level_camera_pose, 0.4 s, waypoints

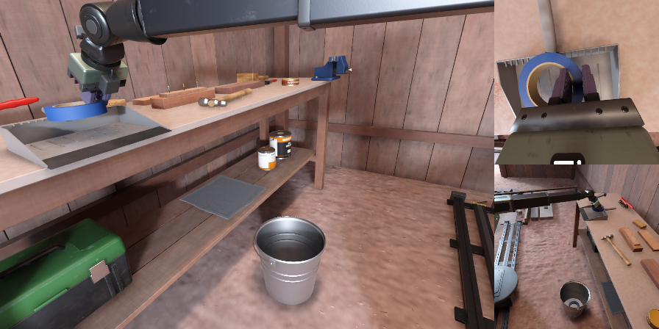R -354 63 586, -56 74 37, 54 -1 84, 20. Camera 923, -2 39 92, 100 6 0
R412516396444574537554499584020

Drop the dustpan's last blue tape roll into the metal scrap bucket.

R446516383443574537554499584001
